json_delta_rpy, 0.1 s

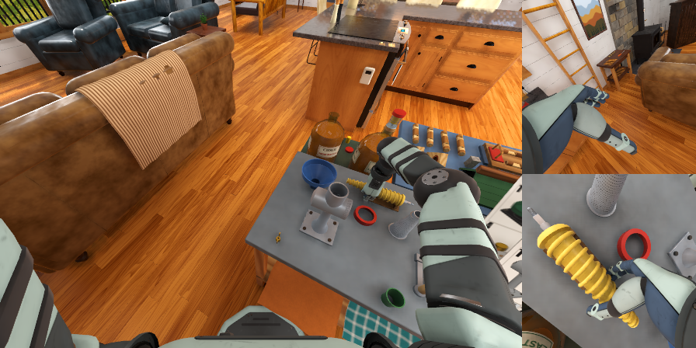R 587 -443 42, 55 -30 -78, -69 37 -63, 58, tips 13 4 105, 20 75 105, 5 75 105, -8 34 55. L 406 443 571, 40 28 -87, 57 -82 0, 81, tips 13 10 103, 18 -89 104, 3 -89 105, -11 -90 102. Base. Head 0 50. Camera 132 -1 679, 64 0 -77, 0 -100 0

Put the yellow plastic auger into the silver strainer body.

{"right": {"position": {"x": -0.5, "y": 0.1, "z": -0.2}, "grip": 0.73}}
